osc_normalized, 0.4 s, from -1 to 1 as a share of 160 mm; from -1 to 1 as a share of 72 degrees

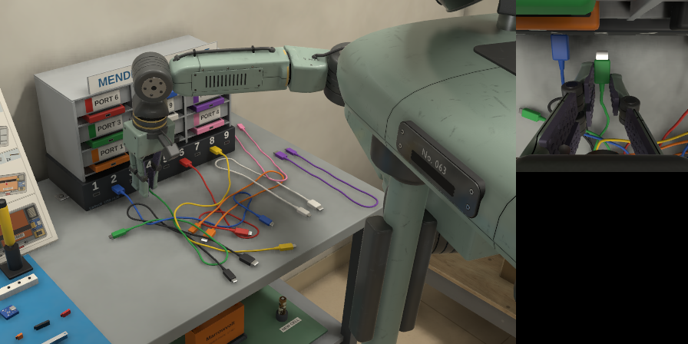R 695 328 51, 17 7 -98, 39 -92 0, 16. Base. Camera -392 491 737, 80 -29 -52, -33 -94 2

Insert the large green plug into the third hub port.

[0.040, 0.013, -0.020, 0.002, -0.006, -0.002, 1.00, 0.000, 0.000, 0.000]
